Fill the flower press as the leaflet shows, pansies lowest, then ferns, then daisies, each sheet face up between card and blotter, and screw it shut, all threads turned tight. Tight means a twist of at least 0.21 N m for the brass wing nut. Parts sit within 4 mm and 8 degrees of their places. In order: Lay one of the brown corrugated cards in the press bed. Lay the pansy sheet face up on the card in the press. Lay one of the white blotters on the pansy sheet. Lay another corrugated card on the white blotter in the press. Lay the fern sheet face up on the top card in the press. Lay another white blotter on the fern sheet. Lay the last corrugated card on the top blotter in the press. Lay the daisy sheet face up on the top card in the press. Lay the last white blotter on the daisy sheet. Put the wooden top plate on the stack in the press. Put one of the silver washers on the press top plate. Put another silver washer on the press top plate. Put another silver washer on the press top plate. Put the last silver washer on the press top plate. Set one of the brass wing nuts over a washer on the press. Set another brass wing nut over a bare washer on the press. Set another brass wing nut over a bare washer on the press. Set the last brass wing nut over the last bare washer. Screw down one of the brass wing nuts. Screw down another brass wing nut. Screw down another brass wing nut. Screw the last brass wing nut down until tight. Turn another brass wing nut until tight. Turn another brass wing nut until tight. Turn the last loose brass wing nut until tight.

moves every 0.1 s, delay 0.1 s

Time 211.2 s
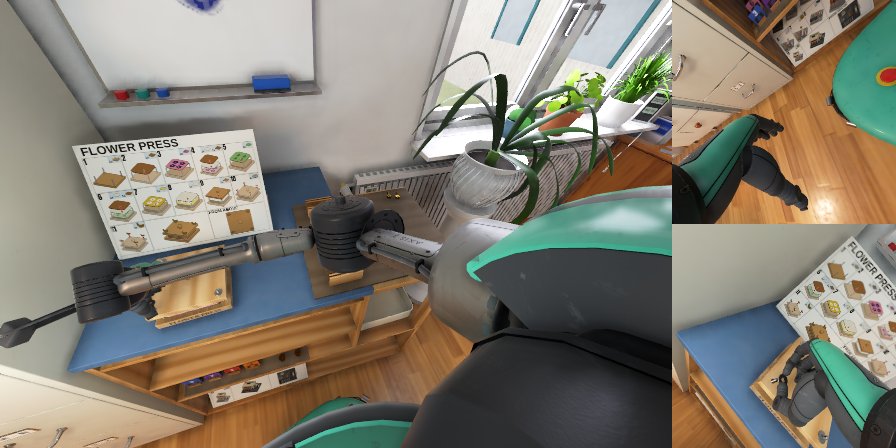C546 R408622309500600500440500580005t517532607i518560608m507544564r490542558l478541552e506567313 L418728186502592461552466422096t515512623i521394624m504394625r487393622l472396602e427593166 E467543

R499505500
R500505500
R500505500
R500505500
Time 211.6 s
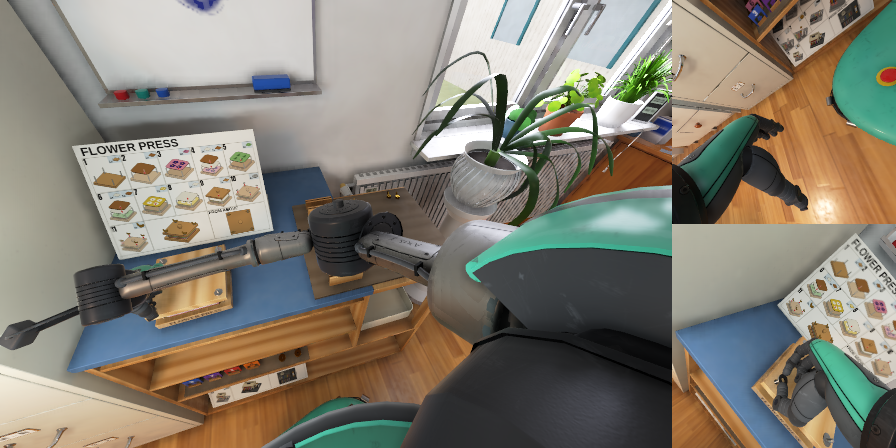C546 R407624309500600500440500580005t517532607i518560608m507544564r490542558l478541552e505568312 L418728186502592461552466422096t515512623i521394624m504394625r487393622l472396602e427593166 E467543

R500505500
R500506500
R500506500e499499500
R501506500
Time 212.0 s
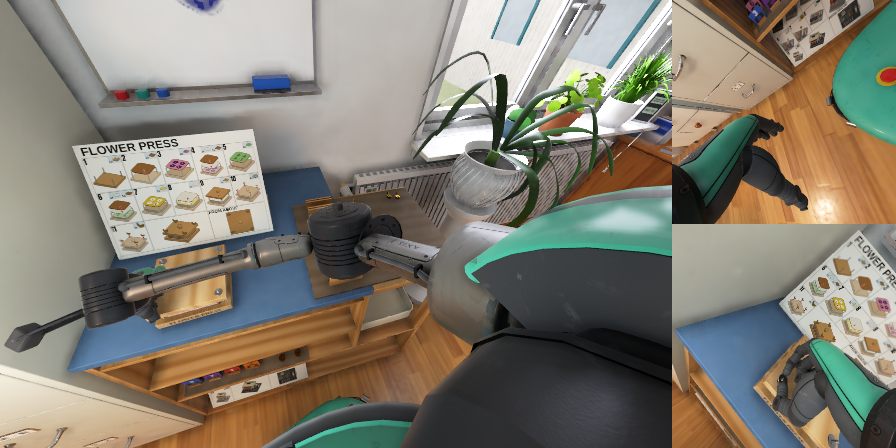C546 R407626309500600500440500580005t517532607i518560608m507544564r490542558l478541552e505569311 L418728186502592462552466422096t515512623i521394624m504394625r487393622l472396602e427593166 E467543

R500505500
R500505500
R500506500
R501507500
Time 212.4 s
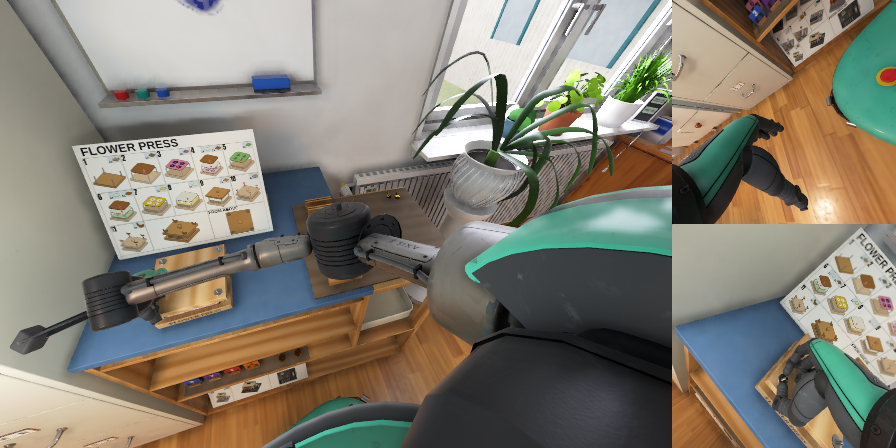C546 R407628309499600500440499580004t518532606i518559607m507544564r490542558l478541552e505569311 L418728186502592462552466422096t515512623i521394624m504394625r487393622l472396602e426593166 E467543

R500499500t499502499i501495498
hold
hold
hold
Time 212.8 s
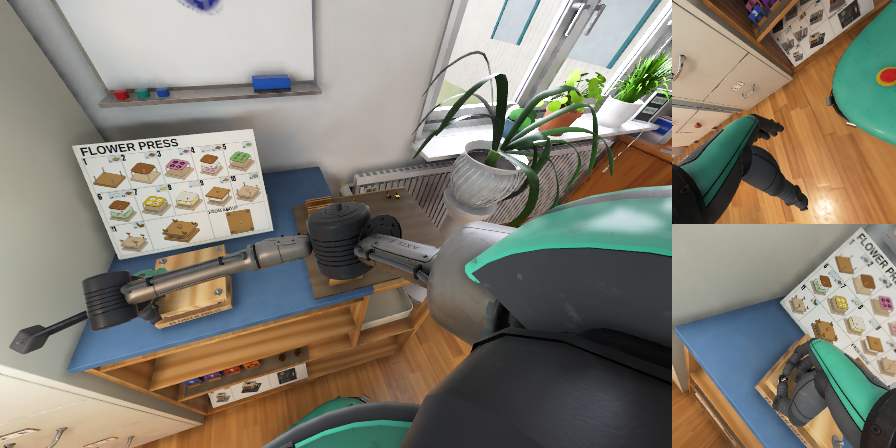C546 R407628309500600500440500580004t517533606i518559607m507544564r490542558l478541552e505569311 L418728186502592461552466422096t515512623i521394624m504394625r487393622l472396602e427593166 E467543

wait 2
R501500500t500501499i501497498
Rt500501500i500499500
Rt500499500i500501500
R500499499t500498500i500502500
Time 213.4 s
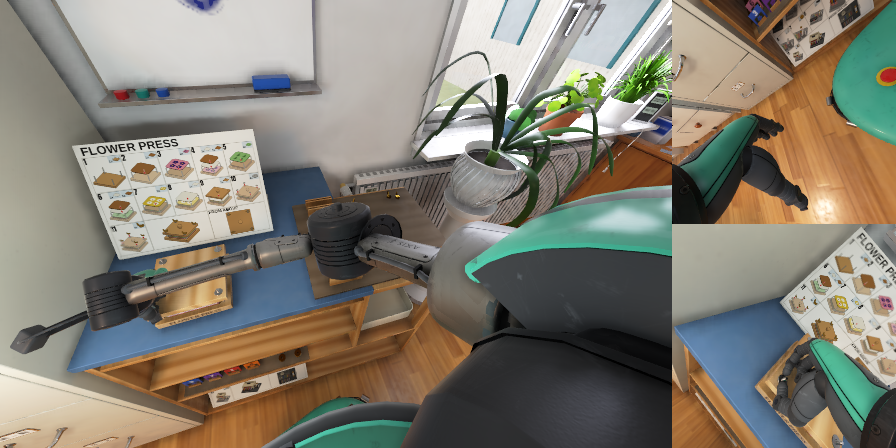C546 R407628309500600500440500580004t518533606i519559607m507544564r490542558l478541552e505569311 L418728186502592461552466422096t515512623i521394624m504394625r487393622l472396602e427593166 E467543

Rt500497500i500503500
Rt500497500i500503500
Rt500495500i499507500m500499504r500500502l500499503
Rm500500506l500499504
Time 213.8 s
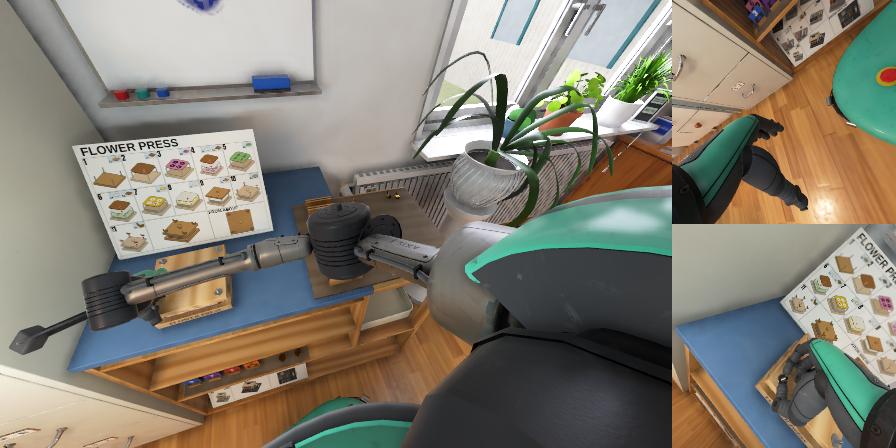C546 R407627309500600500440500580008t518530606i519561607m507544564r490542558l478541552e505569311 L418728186502592461552466422096t515512623i521394624m504394625r487393622l472396602e426593166 E467543

Rm500499507r500499506l500499503
Rm499500506
R500498500r500499505l500500502
R500493500r500500502
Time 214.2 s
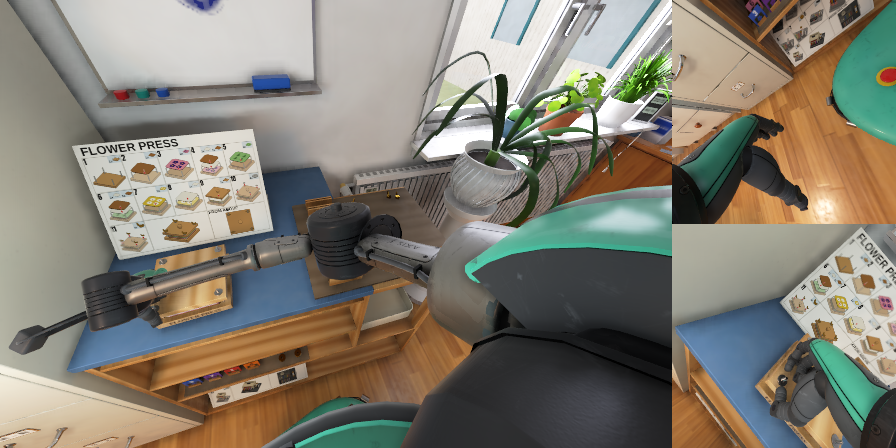C546 R407627309500600500440500580014t518526606i518567607m507543572r490541563l478540556e505569311 L418728186502592462552466422096t515512623i521394624m504394625r487393622l472396602e426593166 E467543

R501485501r500500502
R504474504m500500501l501500502
R510470510
R523479522
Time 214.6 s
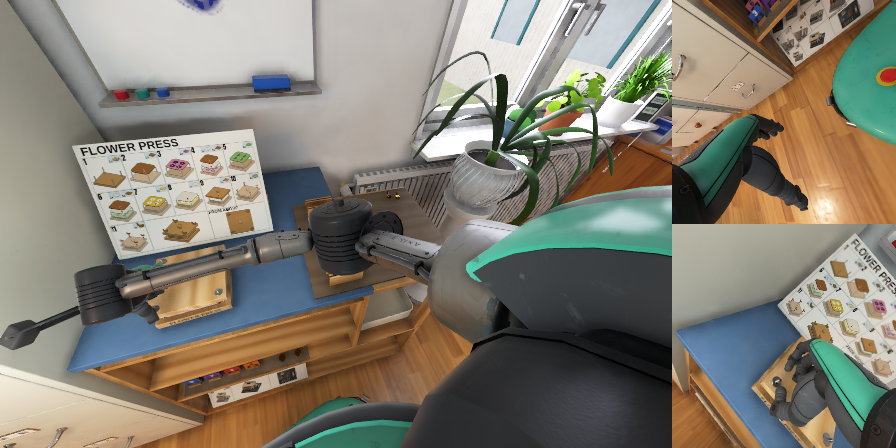C546 R408622309499600500440500580014t518526606i518567607m506543574r490541566l478540558e506567313 L418728186502592462552466422096t515512623i521394624m504394625r487393622l472396602e427593166 E467543

R535492533l500499501e535495525
R541500539e543496525
R542503539e544496521
R542504539e545498517
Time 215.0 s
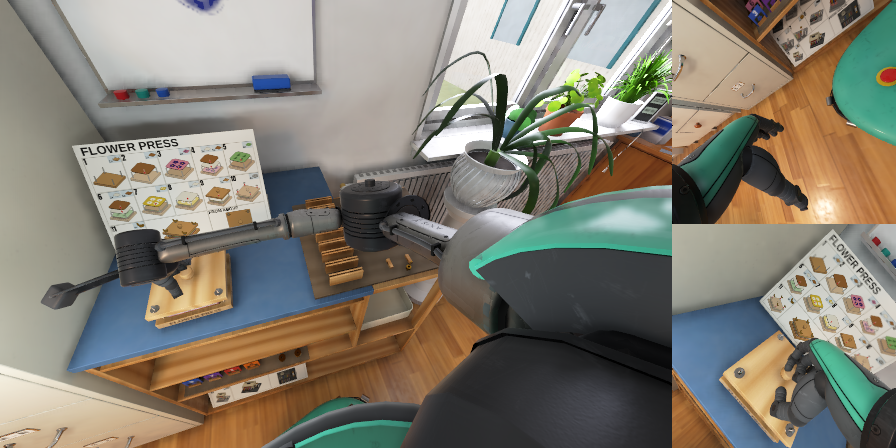C546 R420616321499600500440499580014t518526606i518567607m506543574r490541566l479539560e519565322 L418728186502592462552466422096t515512623i521394624m504394625r487393622l472396602e427593166 E467543

R542504539e545497514
R542505539e544495511
R542505538
R542504539
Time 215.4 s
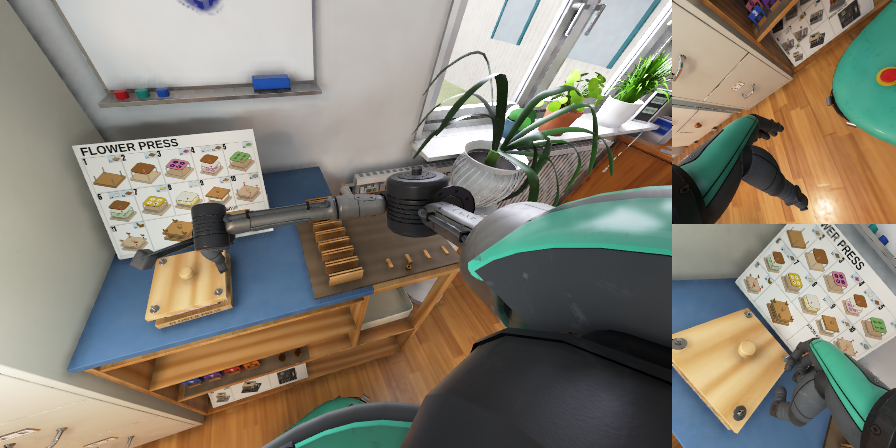C546 R437618336499600500440500580014t518526606i518567607m506543574r490541566l479539560e537564328 L418728186502592461552466422096t515512623i521394624m504394625r487393622l472396602e427593166 E467543

R542504539
R542504539500501499500
R542505538e535489500
R542505538e533488499
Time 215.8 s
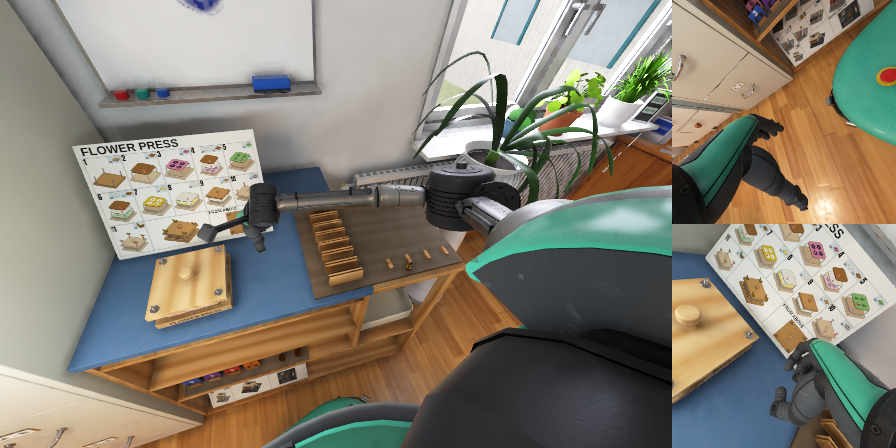C546 R454620352500600500441500580014t518526606i518567607m506543574r490541566l479539560e554561329 L418728186502592462552466422096t515512623i521394624m504394625r487393622l472396602e427593166 E467543

R542504539e532489497
R542504539e530491495
R542504539e526491495
R542504539e523491495
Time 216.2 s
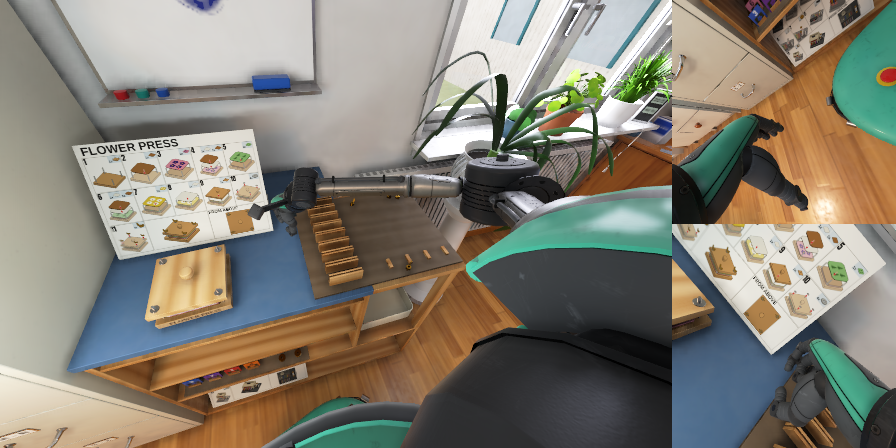C546 R471622368500600500441500581014t518526606i518567607m506543574r490541566l479539560e567557328 L418728186502592462552466422096t515512623i521394624m504394625r487393622l472396602e426593166 E467543

R542504538e519492495
R542503538e516493495
R542504538e513494496
R542504539e510495497
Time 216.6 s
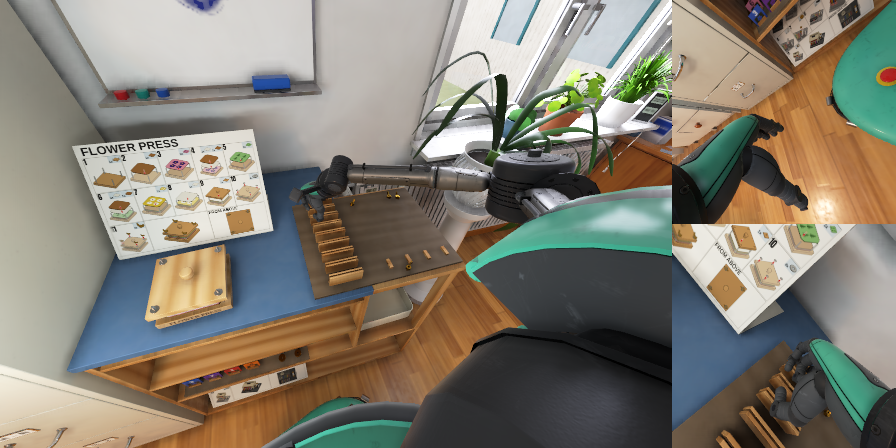C546 R488624384500600500441500581014t518526606i518567607m506543574r490541566l479539560e575554325 L418728186502592461552466422096t515512623i521394624m504394625r487393622l472396602e427593166 E467543

R542504539
R541503538
R541505537
R541507537500500500500
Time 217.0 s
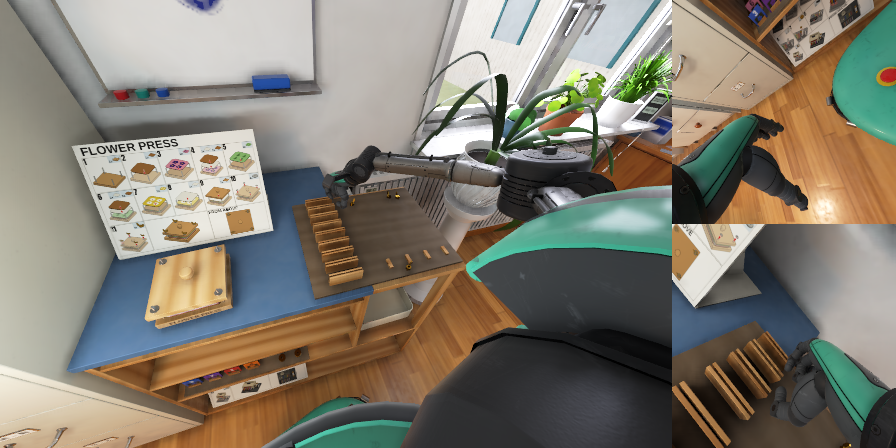C546 R504626400500600500441500581014t518526606i518567607m506543574r490541566l479539560e578552324 L418728186502592461552466422096t515512623i521394624m504394625r487393622l472396602e426593166 E467543

R538512534
R526521524
R514525513
R505517504
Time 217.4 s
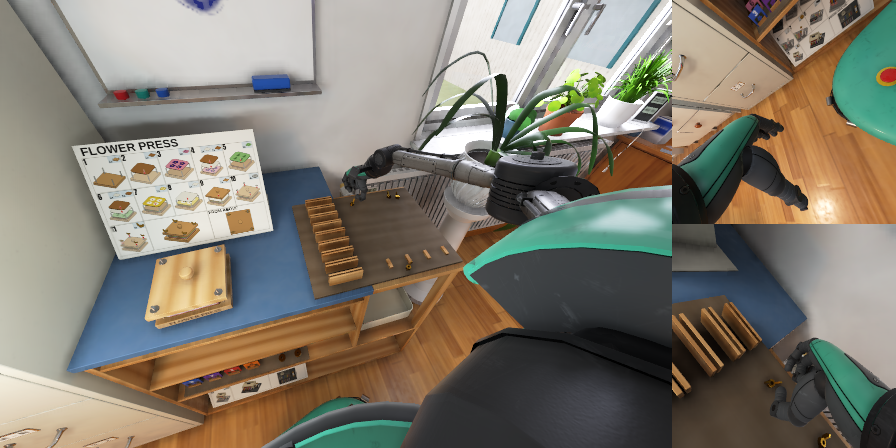C546 R519631413500600500441500581014t518526606i518567607m506543574r490541566l479539560e574555325 L418728186502592461552466422096t515512623i521394624m504394625r487393622l472396602e426593166 E467543

hold
hold
hold
R500500500
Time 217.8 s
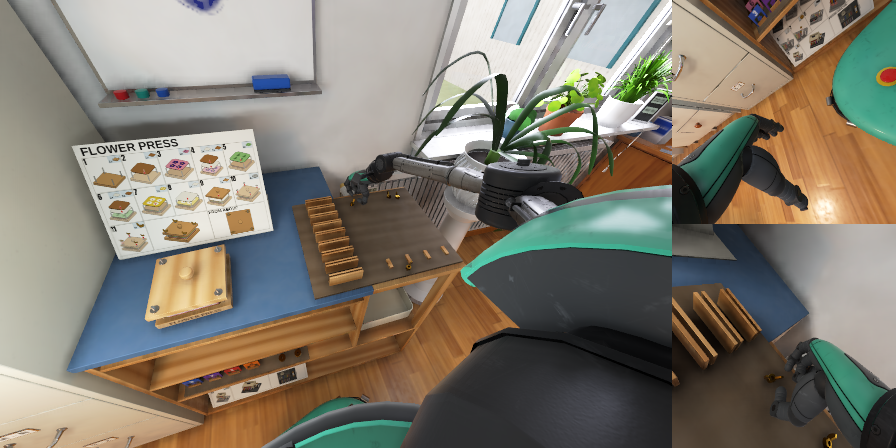C546 R520635414500600500441500581014t518526606i518567607m506543574r490541566l479539560e572558326 L418728186502592462552466422096t515512623i521394624m504394625r487393622l472396602e426593166 E467543

hold
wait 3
R498502499
R497504498
R496505498
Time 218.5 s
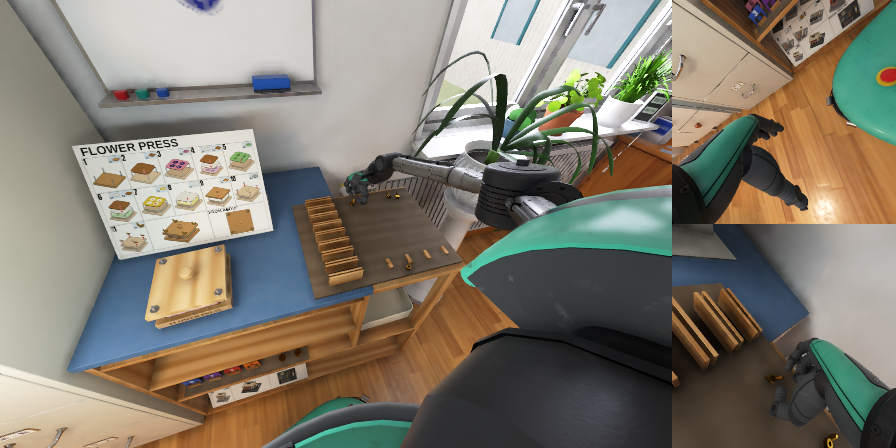C546 R520635414500600500441500581014t518526606i518567607m506543574r490541566l479539560e572558326 L418728186502592461552466422096t515512623i521394624m504394625r487393622l472396602e426593166 E467543

R496504498
R496504499
R497504499
R498505499500501500500
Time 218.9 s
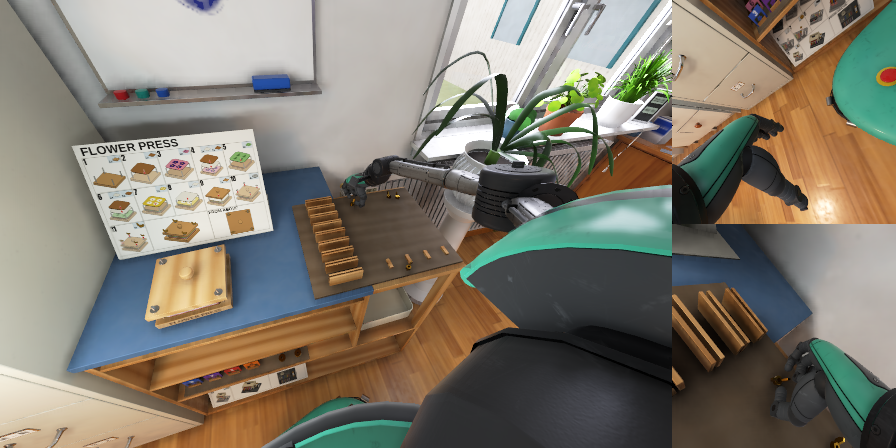C546 R518637414500600500441500581014t518526606i518567607m506543574r490541566l479539560e571559326 L418728186502592461552466422096t515512623i521394624m504394625r487393622l472396602e426593166 E467543

R499506499
R500506499
R500506500
R500506500
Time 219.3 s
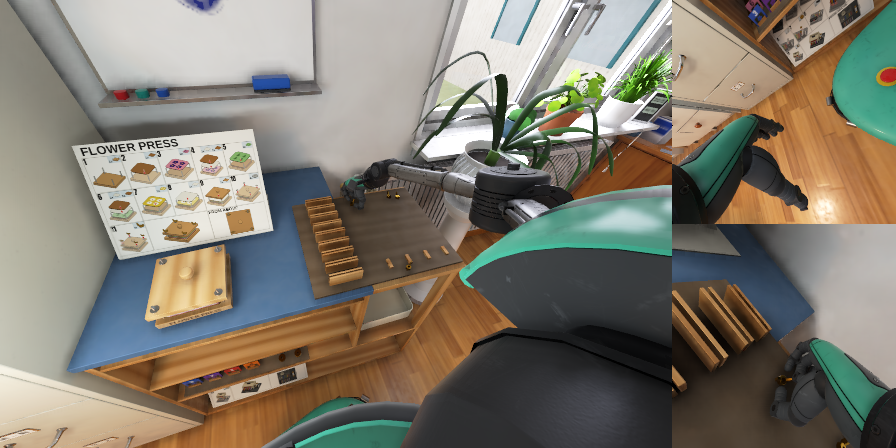C546 R518640413500600500442500581014t518526606i518567607m506543574r490541566l479539560e570560325 L418728186502592461552466422096t515512623i521394624m504394625r487393622l472396602e426593166 E467543

R500506500
R500500500
R500499499
hold
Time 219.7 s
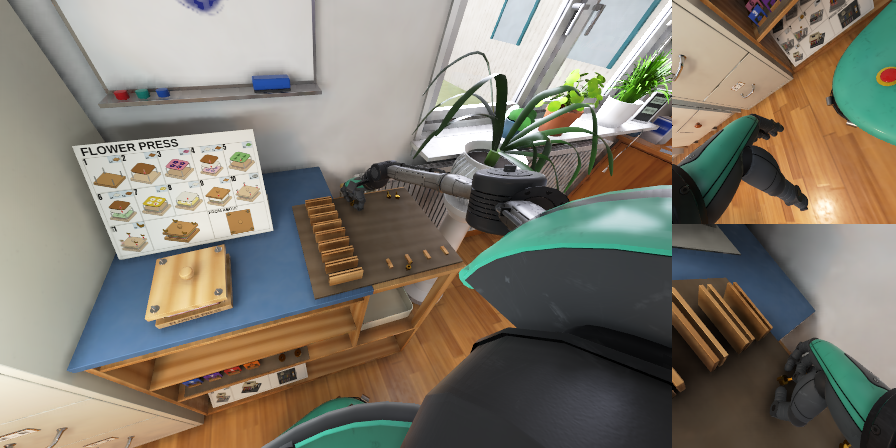C546 R518640413500600500442500581014t518526606i518567607m506543574r490541566l479539560e569561326 L418728186502592462552466422096t515512623i521394624m504394625r487393622l472396602e426593166 E467543

hold
Rm501501501
hold
hold
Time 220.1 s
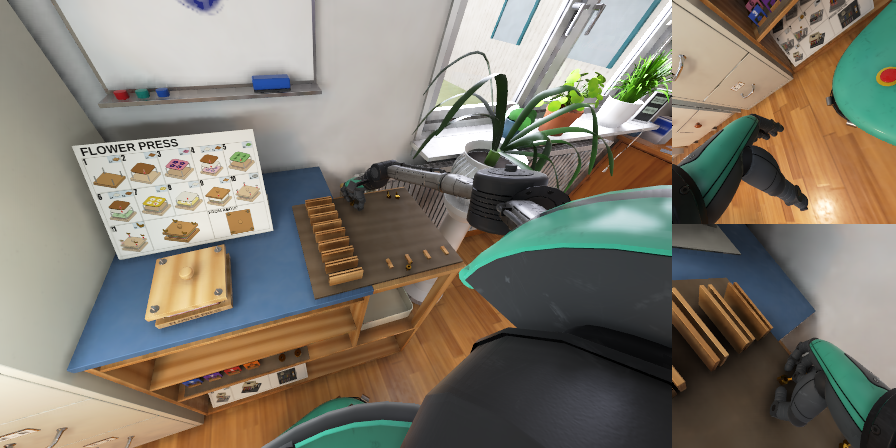C546 R518640413500600500442500581015t518526606i518567607m506544574r490541566l479539560e569560326 L418728186502592462552466422096t515512623i521394624m504394625r487393622l472396602e426593166 E467543

hold
hold
Rt500505500i500496501m499500500
R501500499
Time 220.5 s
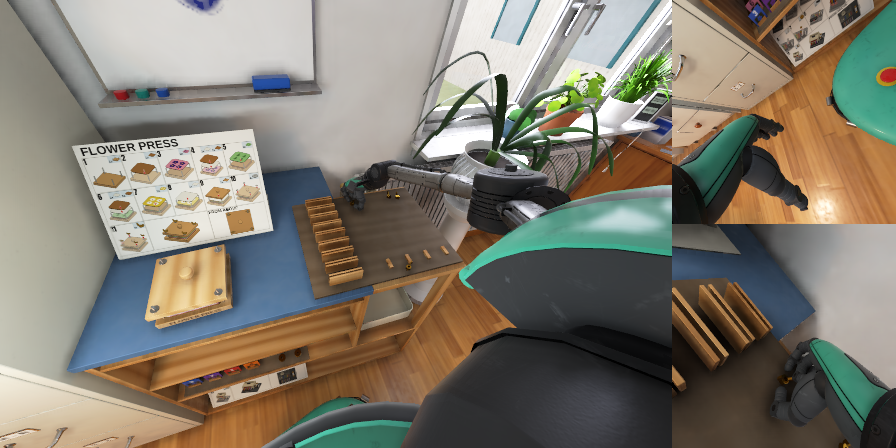C546 R518640413500600500442500581015t518526606i518567607m507544575r490541566l479539560e569560325 L418728186502592461552466422096t515512623i521394624m504394625r487393622l472396602e426593166 E467543

R501500499500499500500i500495500
Rt500502500i501495500
Ri501495500
Rt500502500i501495500
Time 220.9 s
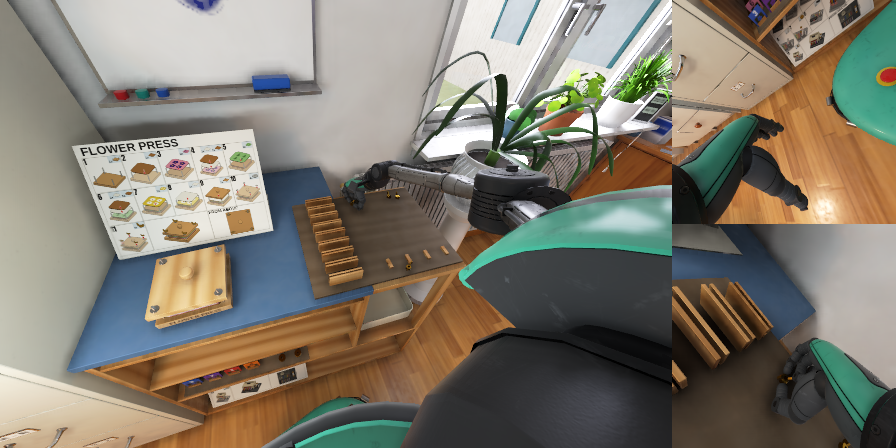C546 R518640413500600500441500581007t518531607i518561608m506544574r490541566l479539560e570560325 L418728186502592461552466422096t515512623i521394624m504394625r487393622l472396602e426593166 E467543

Rt500503500i500495500
Rt500503500i500499500
Rt500500499i500498499
Rt501503498i501495497m500500498r500500499l500501499
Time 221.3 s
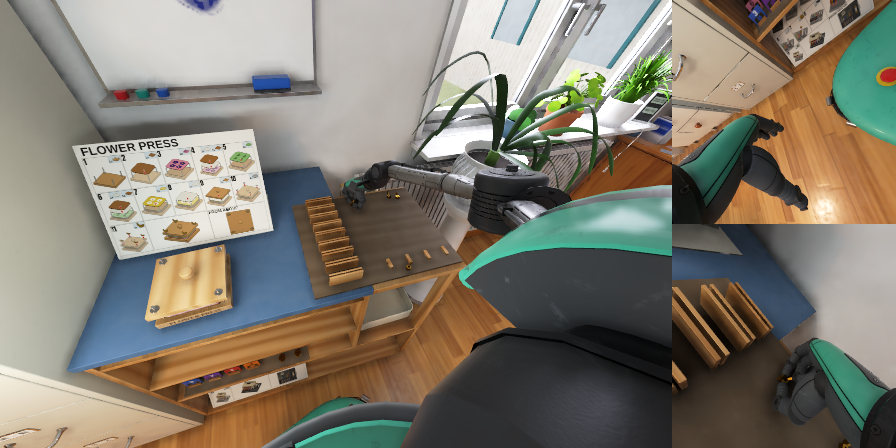C546 R518640413500600500441500581003t517533607i519558609m506544574r490541566l479539560e570560325 L418728186502592462552466422096t515512623i521394624m504394625r487393622l472396602e426593166 E467543

R500500500t501507496i501492495m500500497r500500497l501500497
Rt501509496i502491495m500500497l501501497
Ri502491495m500500497r500500497
R500498500t501509496m500500497r500500497l501500498
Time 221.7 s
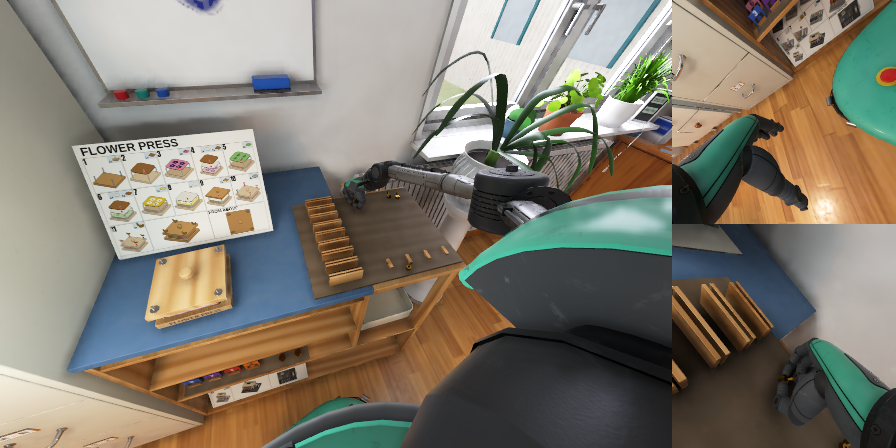C546 R518641413500600500441500581002t518534606i519557608m506544571r490541563l479540557e570560325 L418728186502592461552466422096t515512623i521394624m504394625r487393622l472396602e426593166 E467543

R500495500m500500497l500500498
R500488500m500500497r500500497l500500498
R499477499
R492470494500499500500m500500497r499500497l500501498
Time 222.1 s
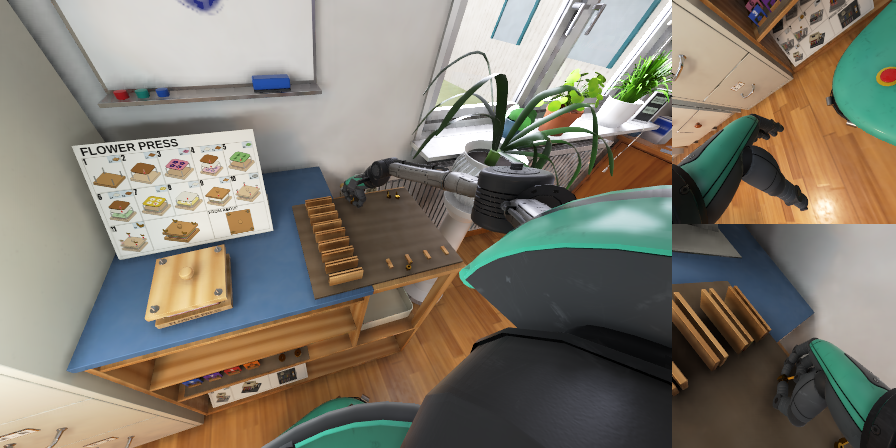C546 R518637413500600500441500581002t518534606i520557608m506544568r491541560l479540555e571559325 L418728186502592461552466422096t515512623i521394624m504394625r487393622l472396602e426593166 E467543

R479470483500497500500
R467478471500494500500i501490495m500500497r500501497l500501498
R460486465500492500500
R457492462499492500500
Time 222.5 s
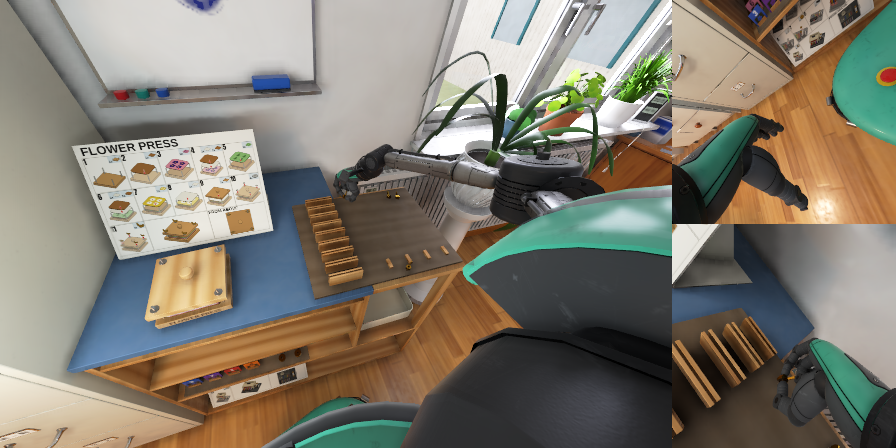C546 R509627405500600501437500577002t518534606i520557608m506544564r490541557l478541552e576554325 L418728186502592462552466422096t515512623i521394624m504394625r487393622l472396602e426593166 E467543

R456494462499492500500m500501499r499501499l500501499e497497502
R456494463499492500500
R456494463500492500500
R455494463500492501500
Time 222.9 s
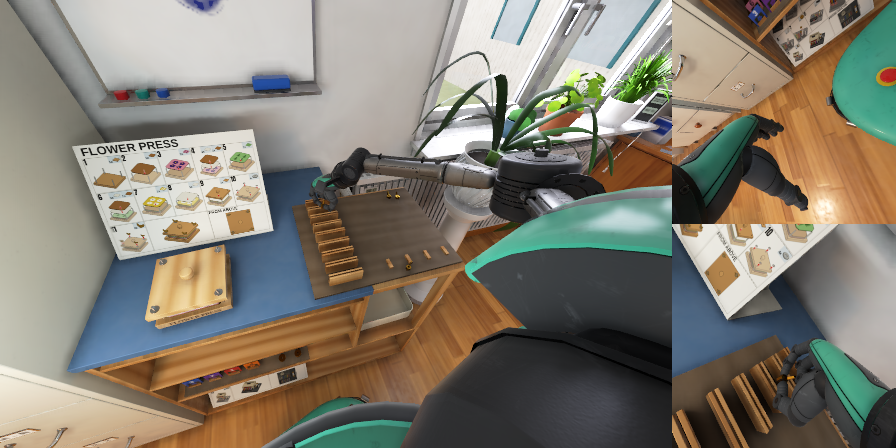C546 R491624389500600500428500570002t518534606i521557608m506545563r490542556l478542551e576554325 L418728186502592461552466422096t515512623i521394624m504394625r487393622l472396602e427593166 E467543

R453494464499491501500
R453494466499491500500
R452494467500492500500e475504507
R452493468500492500500e473503507
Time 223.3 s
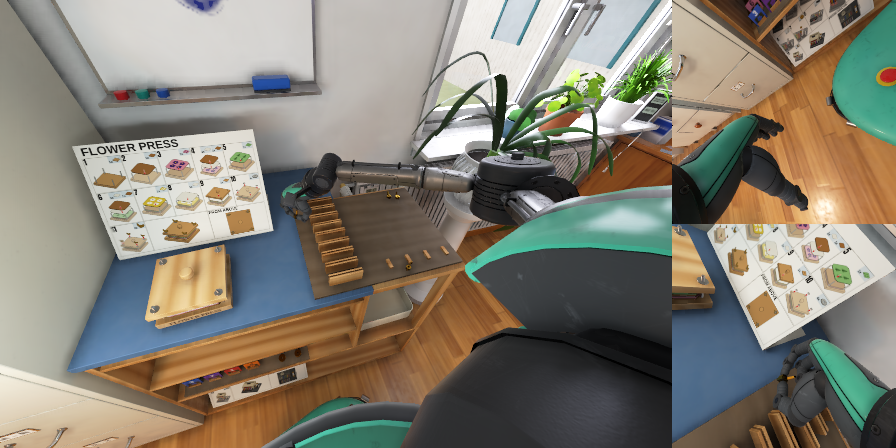C546 R472622375500600500421500561002t518534606i521557608m506545563r490542556l478542551e570556327 L418728186502592461552466422096t515512623i521394624m504394625r487393622l472396602e427593166 E467543

R451493469500491500500e469504507
R451494470500491500500e466505505
R449493473500492501500e462504504
R448493474500492501500
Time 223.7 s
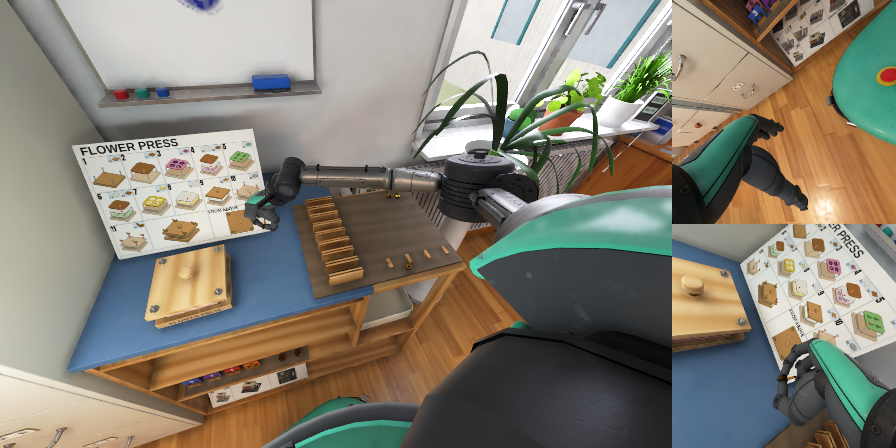C546 R452619362500600500414500551002t518534606i521557608m506545563r490542556l478542551e557558330 L418728186502592461552466422096t515512623i521394624m504394625r487393622l472396602e426593166 E467543

R448494476500491500500
R447493478500491500500
R446493480500491500500
R446494480500492501500
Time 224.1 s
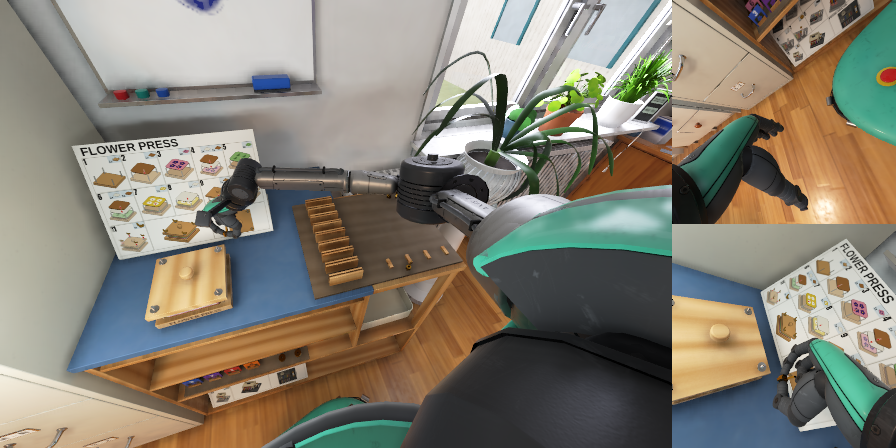C546 R431617353500600500408500540002t518534606i521557608m506545563r490542556l478542551e539559330 L418728186502592461552466422096t515512623i521394624m504394625r487393622l472396602e426593166 E467543

R445493481500492501500e448495487
R445493482500491501500
R445495482500491500500
R452502484500492500500
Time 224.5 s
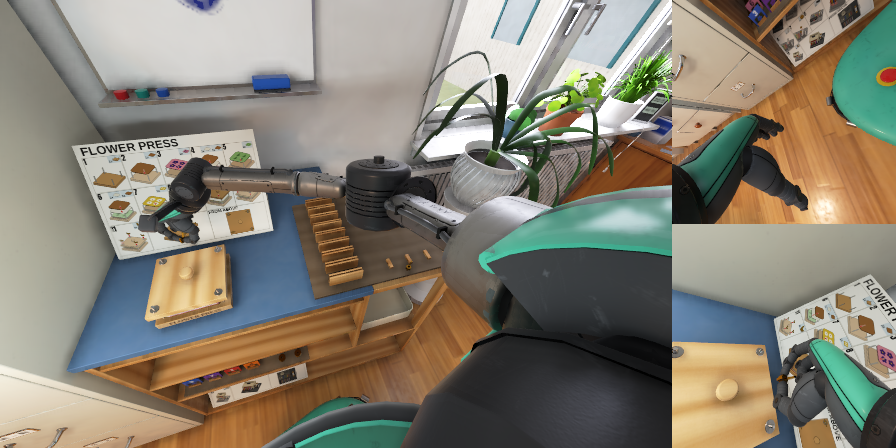C546 R409614345500600499404500528002t518534606i521557608m506545563r490542556l478542551e518558324 L418728186502592461552466422096t515512623i521394624m504394625r487393622l472396602e426593166 E467543

R466515488501495501500e460498472
R482521494501497501500e475500480
R494514499e489500490
hold
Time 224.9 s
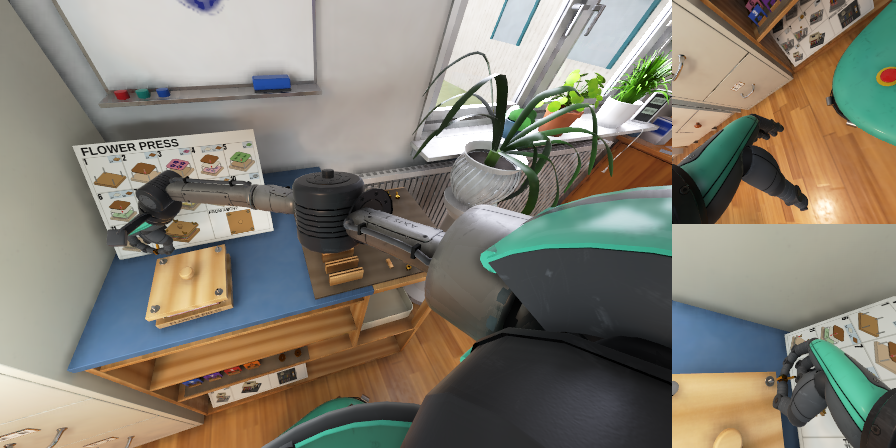C546 R396620341501600499402501521002t518534606i521557608m506545563r490542556l478542551e500556313 L418728186502592462552466422096t515512623i521394624m504394625r487393622l472396602e427593166 E467543

hold
Rt502508496r500501500
hold
hold
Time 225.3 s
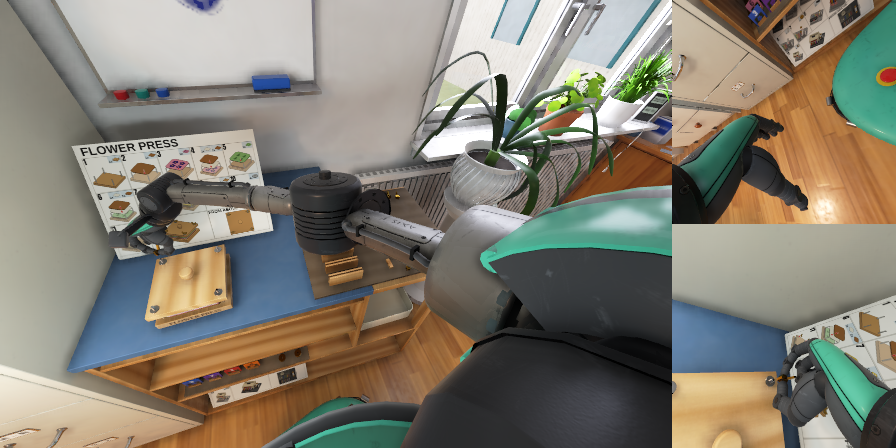C546 R396620341500600500402500521002t518534606i521557608m506545563r490542556l478542551e499557312 L418728186502592461552466422096t515512623i521394624m504394625r487393622l472396602e427593166 E467543

R500500500
R500500500501500501500
R500500499502500502500
R500500499502500502500
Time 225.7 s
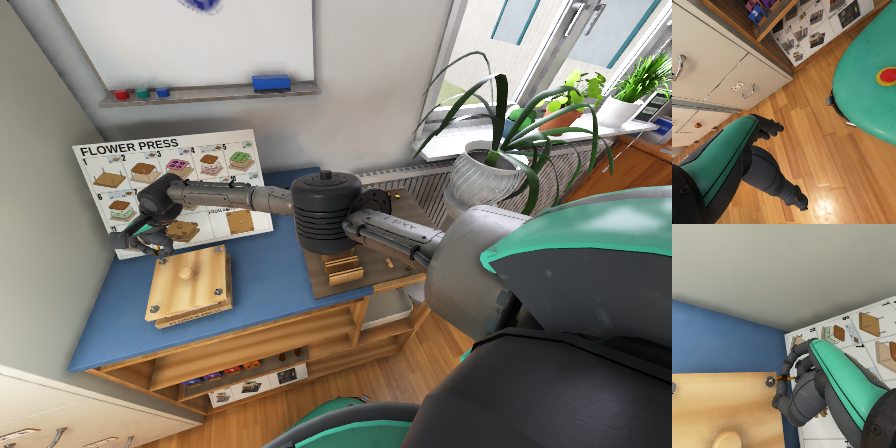C546 R396620341499600501402499521002t519534606i521557608m506545563r490543556l478542551e499557313 L418728186502592462552466422096t515512623i521394624m504394625r487393622l472396602e427593166 E467543

R500500500502500502500
R500500500
R500500499502500501500
R500500499502500501500
